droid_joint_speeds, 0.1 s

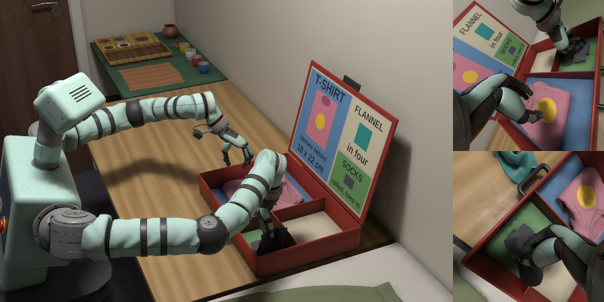R joints 94 43 -58 65 122 -126 -2, 633 -209 851, -4 -65 -75, 5 75 -66, 8, tips 13 29 105, 18 49 106, 4 50 106. L joints 95 43 -49 87 95 -92 54, 638 35 941, 0 0 -100, -82 57 0, 35, tips 13 -16 105, 18 -63 105, 4 -63 105. Torso joints 124. Base. Camera 60 -1360 1882, 31 80 -51, 93 -38 -2

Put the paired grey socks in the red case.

[-0.06, 0.02, 0.01, 0.01, -0.06, 0.03, -0.06, 0.92, 0.000, 0.000, 0.000, 0.000, 0.000, 0.000, 0.000, 0.000, 0.000, 0.00, 0.00, 0.00, 0.00, 0.00, 0.00, 0.00, 0.57, 0.000, 0.000, 0.000, 0.000, 0.000, 0.000, 0.000, 0.000, 0.000, 0.000, 0.000, 0.000, 0.00]
